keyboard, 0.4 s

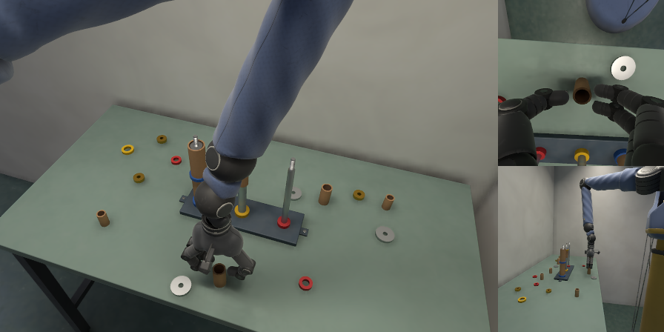R -52 797 443, 0 100 -1, -95 0 31, 37, tips 0 -30 158, 15 29 160, -15 29 160. Base. Camera 859, 2 71 71, 100 -2 0

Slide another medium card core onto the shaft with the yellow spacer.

> f17 x2 thumb 0 1 0 index 0 -1 0 middle 0 -1 0
